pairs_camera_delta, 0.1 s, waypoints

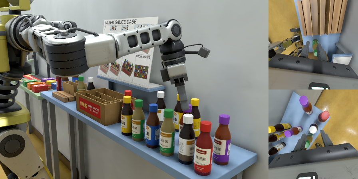R 146 39 724, 25 95 19, -12 22 -97, 50. L -347 -135 1391, 0 97 22, 94 -8 33, 26. Base. Camera 390, 0 -97 -23

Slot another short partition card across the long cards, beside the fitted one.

R: position x=+0 y=+0 z=+0 rotation rx=+0.1 ry=-0.7 rz=+0.2 | L: position x=-40 y=+28 z=+54 rotation rx=+0.4 ry=-12.3 rz=-2.1 | base forward=+0 left=+0 turn_left=+0.0
